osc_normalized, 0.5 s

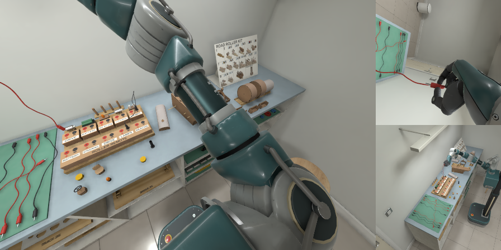R 651 190 1365, 69 47 -55, -56 83 0, 1, tips 18 34 106, 19 56 108, 7 45 65, -10 42 57, -22 41 52. Base. Head -36 52. Camera 116 -45 1396, 50 -36 -79, -58 -81 0

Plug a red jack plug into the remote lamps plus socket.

[0.000, 0.000, 0.000, 0.000, 0.000, 0.000, 1.00, 0.000, 0.000, 0.000, 0.000, 0.000, 0.000, 0.000, 0.000, 0.000, 0.000, 0.000, 0.000, 0.000, 0.000, 0.000, 0.000, 0.000, 0.000, 0.000, 0.000]
